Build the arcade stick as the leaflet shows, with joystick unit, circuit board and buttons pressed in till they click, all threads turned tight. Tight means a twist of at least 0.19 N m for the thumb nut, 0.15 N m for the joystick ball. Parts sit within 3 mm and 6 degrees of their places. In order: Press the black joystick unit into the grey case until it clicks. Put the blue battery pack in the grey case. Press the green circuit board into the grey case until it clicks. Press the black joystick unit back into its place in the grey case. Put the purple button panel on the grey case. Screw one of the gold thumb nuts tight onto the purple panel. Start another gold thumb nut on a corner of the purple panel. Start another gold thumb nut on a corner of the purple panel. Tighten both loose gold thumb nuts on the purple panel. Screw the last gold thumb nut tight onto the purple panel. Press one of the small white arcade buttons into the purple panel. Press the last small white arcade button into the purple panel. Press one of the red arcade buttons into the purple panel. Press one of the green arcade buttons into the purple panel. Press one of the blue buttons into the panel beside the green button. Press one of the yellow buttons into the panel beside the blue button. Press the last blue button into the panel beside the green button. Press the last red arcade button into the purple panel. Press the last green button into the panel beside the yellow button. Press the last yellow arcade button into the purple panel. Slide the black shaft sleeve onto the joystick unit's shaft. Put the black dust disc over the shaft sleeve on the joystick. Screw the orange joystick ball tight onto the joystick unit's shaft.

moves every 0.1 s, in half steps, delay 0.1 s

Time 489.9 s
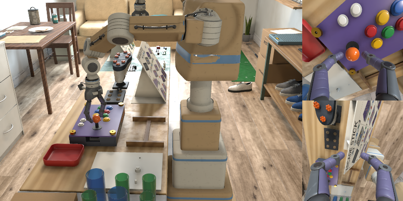C525 R488603672500600500600500509038t500473646i500527647e523521711 L440659552500600500548500588043t500530646i500470647e476558522

L504498498500394500500
L504498496500394500500
L504498496500392500500
L502498498500394502500
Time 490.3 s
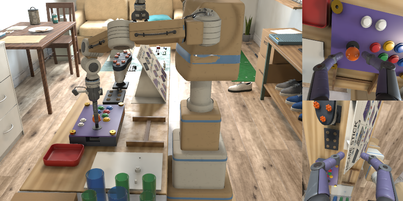C525 R488603672500600500600500509038t500473646i500527647e523521711 L441659552500600500473500596043t500530646i500470647e476563520

L502498498500394502500
L504498498500392500500
L504496498500392500500e502510504
L504498498500392500500e500502508
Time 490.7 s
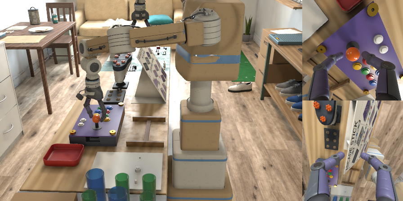C525 R488603672500600500600500508038t500473646i500527647e523521711 L440659552500600500413500550043t500530646i500471647e476567518

L502496498500394500500e500498508
L502498498500392500500
L504498498500396500500e500502508
L504498498500396500500e502498506
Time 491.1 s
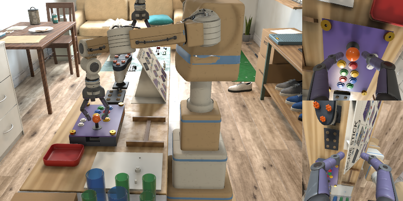C525 R488603672500600500600500509038t500473646i500527647e523521711 L440659552500600500406500467043t500530646i500470647e477568518

L502496498500392500500e502496508
L504498498500392500500e502500506
L504496498500394500500e502500504
L504498498500394500500e502502504
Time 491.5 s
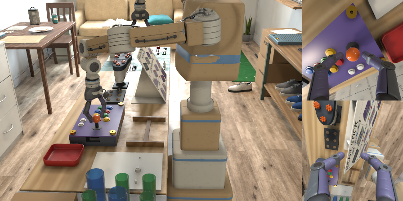C525 R488603672500600500600500509038t500473646i500527647e523521711 L441659552500600500456500410043t500530646i500470647e476567519

L502498496500394500500e502502504
L502498498500392502500e500502506
L504496498500394502500e500502504
L504496498502392500500e500502502
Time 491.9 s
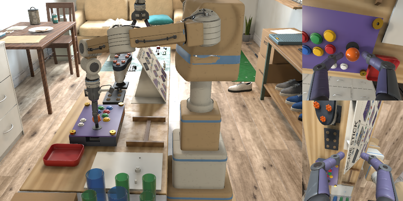C525 R488603672500600500600500508038t500473646i500527647e523521711 L440659552500600499522500402043t500530646i500470647e476567519

L504498496502394500500e498502504
L502498496500402500500
L502498498500434500500
hold
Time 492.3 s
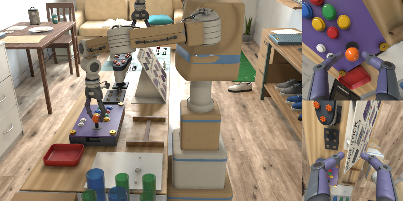C525 R488603672500600500600500509038t500473646i500527647e523521711 L440659552500600500581500441043t500530646i500470647e477567518

hold
hold
Lt500495500i500506500
hold
Lt500495500i500506500
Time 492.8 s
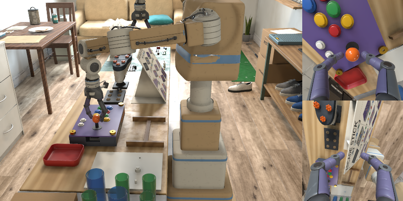C525 R488603672500600500600500509038t500473646i500527647e523521711 L440659552500600500584500445035t500526646i500474647e477568519

Lt500495500i500506500
Lt500495500i500501500
Lt500498499i500505498
Lt500495498i500510497
hold
L504496498500524500500
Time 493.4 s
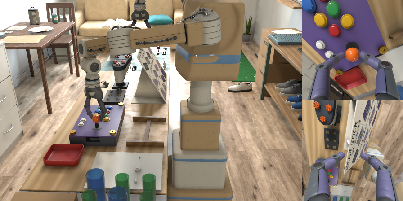C525 R488603672500600500600500509038t500473646i500527647e523521711 L440659552500600500583500445030t500523646i500477647e477568519

L504496498500566500500e497482510
L504498498500596500500
L504496498500608500500
L502496498500610500500
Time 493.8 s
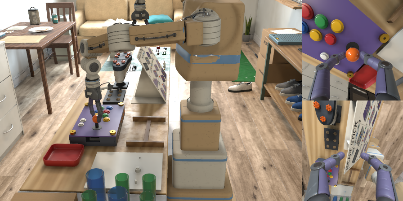C525 R488603672500600500600500509038t500473646i500527647e523521711 L440659552500600500547500412030t500524646i500477647e476565519

L502498498500610500500
L504498498500610500500
L504496498500610500500
L504496498500610500500
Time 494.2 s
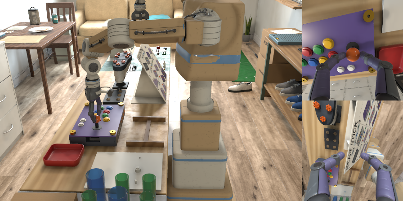C525 R488603672500600500600500509038t500473646i500527647e523521711 L440659552500600500470500405030t500524646i500478647e476562520

L502498498500610500500e500498508
L504498498500610500500
L504498498502608500500e500502500
L504496498500608500500e498506502
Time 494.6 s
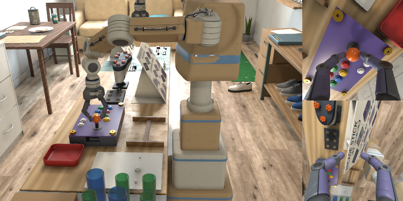C525 R488603672500600500600500509038t500473646i500527647e523521711 L441659552500600500411500455030t500524646i500478647e476559521

L504498498500608500500
L502498498500610500500e500504506
L504496500500608500500e498508504
L504498498500610500500t500493498i500507498
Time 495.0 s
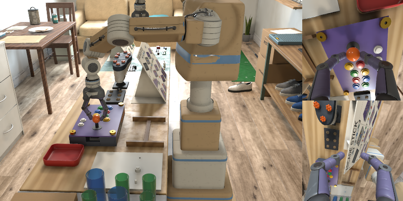C525 R488603672500600500600500509038t500473646i500527647e523521711 L440659552500600500405500531030t500524646i500478647e476559521

L504498498500610500500e500504504
L504498498500588500500
L504498498500546500500
Lt500495499i500506498
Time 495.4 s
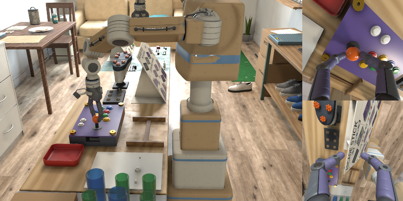C525 R488603672500600500600500508038t500473646i500527647e523521711 L441659552500600500446500584029t500524646i500478647e476559521

Lt500496499i500504499
Li500505499
Lt500492498i500511497
Lt500490497i500514495
L502498498500514500500i500515495
L504498498500538500500t500490497e502508502
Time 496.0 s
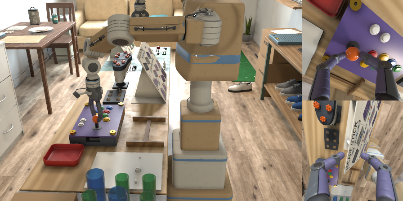C525 R488603672500600500600500508038t500473646i500527647e523521711 L441659552500600500447500585029t500523646i500478646e476559521

L504498498500558500500
L502498498502564500500e500506500
L502498498500564500500t500489497i500516495
L502498498500566500500t500490497i500515495e502504506
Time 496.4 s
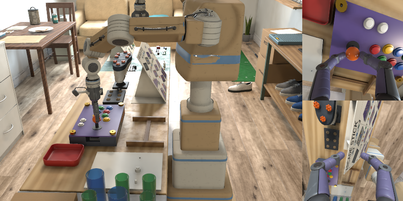C525 R488603672500600500600500509038t500473646i500527647e523521711 L441659552500600500484500599028t500523646i500478646e476559521

L504498498500552500500t500489496i500517494
L504498498500526500500t500487496i500520493
Lt500485494i500523491
Lt500483494i500526490
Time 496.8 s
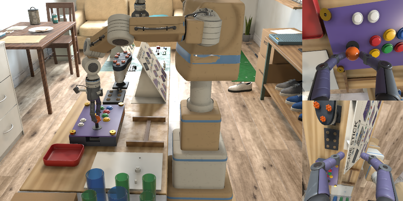C525 R488603672500600500600500509038t500473646i500527647e523521711 L441659552500600500513500599027t500522645i500478646e476559521

Lt500482493i500529488
L502498498502512500500t500480492i500532486
L502498498502534500500e500506500
L504498498500550500500
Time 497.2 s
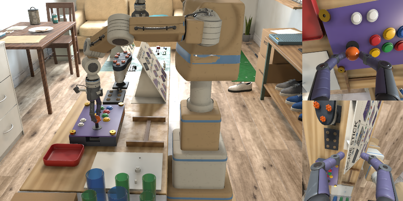C525 R488603672500600500600500508038t500473646i500527647e523521711 L441659552500600500523500597026t500521645i500479646e476559521

L504498498500554500500i500531486e498506504
L502498498500554500500
L502498498500552500500
L504498498500542500500
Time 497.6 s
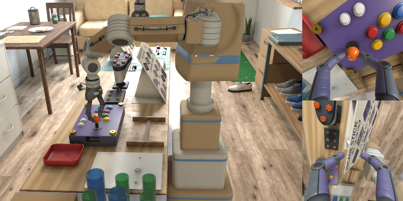C525 R488603672500600500600500509038t500473646i500527647e523521711 L441659551500600500558500582026t500521645i500479646e476558521

L504498498500522500500
hold
hold
L504498498502494500500t500477489i500536482
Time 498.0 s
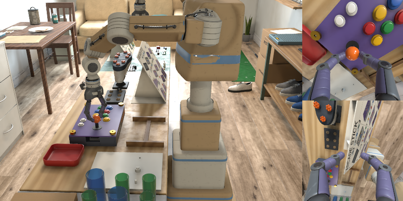C525 R488603672500600500600500509038t500473646i500527647e523521711 L441659551500600500565500576026t500521645i500479646e476558521

L504500498502488500500t500471485i500543475
L504506498500490500500t500470485i500544474
L504512498t500470485i500545473
L502518498
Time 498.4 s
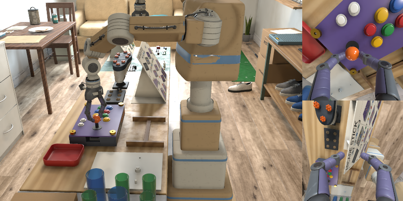C525 R488603672500600500600500509038t500473646i500527647e523521711 L441659551500600500560500580025t500520645i500478646e476558521

L502522498
L502522498
hold
hold
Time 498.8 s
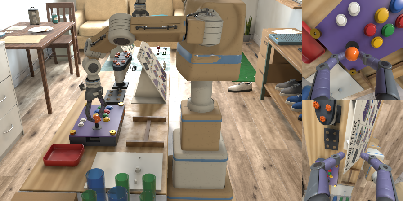C525 R488603672500600500600500508038t500473646i500527647e523521711 L441660552500600500560500580025t500520644i500478646e476559522

hold
L504510498
L504500498
L504494498
L504492498
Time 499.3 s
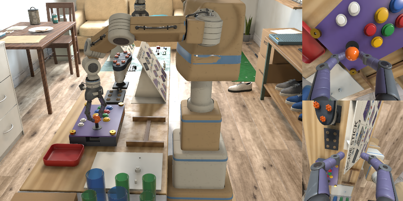C525 R487603672500600500600500508038t500473646i500527647e523521710 L441659552500600500560500580025t500520644i500478646e476559522

hold
hold
hold
hold
